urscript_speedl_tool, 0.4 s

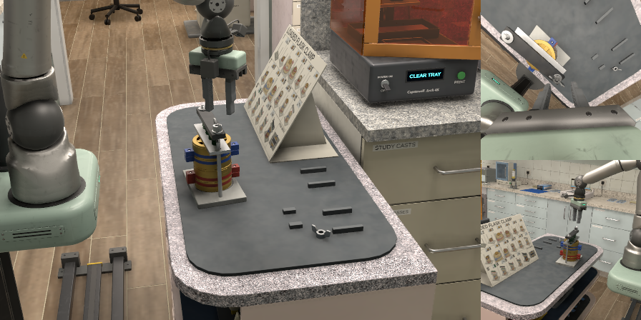R -56 500 1282, 1 100 0, 89 -1 -45, 39. Base. Camera 741, -1 44 90, 100 3 0

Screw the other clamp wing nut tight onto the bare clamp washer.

speedl(in_tool([-0.025, 0.156, 0.055, -0.01, 0.00, 0.78]), a=5)
rq_move(164)
set_base([0.000, 0.000, 0.000])
